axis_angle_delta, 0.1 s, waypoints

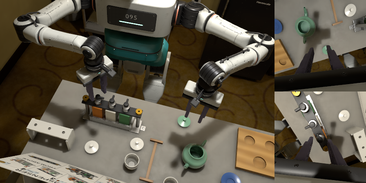R 427 -68 183, 0 0 -100, 79 -62 0, 48. L 440 320 182, 0 0 -100, -24 -97 0, 42. Base. Camera 1049 179 1110, -58 -8 -81, -21 98 5

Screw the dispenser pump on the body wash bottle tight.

right position: 0.0 0.0 -2.2; rotation: 0.00 -0.01 1.00 6.8
left position: 0.0 0.0 0.0; rotation: -0.09 -0.30 -0.95 0.3
base: 0.0 0.0 0.0
